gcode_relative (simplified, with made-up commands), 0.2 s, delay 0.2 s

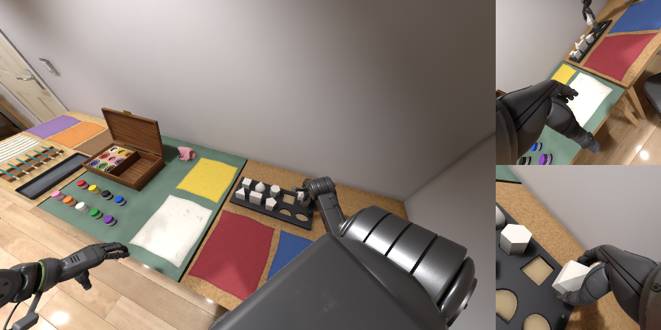R 326 -483 874, -1 0 -100, 66 -75 -1, 45, tips 12 10 105, 20 67 105, 5 67 105, -9 36 47, -18 35 43. L 422 222 962, 0 0 -100, -34 94 0, 81, tips 13 10 103, 18 -89 104, 3 -90 105, -11 -90 102, -24 -88 86. Base. Camera 119 -44 1495, 58 -38 -72, -55 -84 0

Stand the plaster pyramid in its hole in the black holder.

T1 G91 G1 X6.1 Y3.9 Z-12.5 A0.0 B0.0 C0.0 S30.3
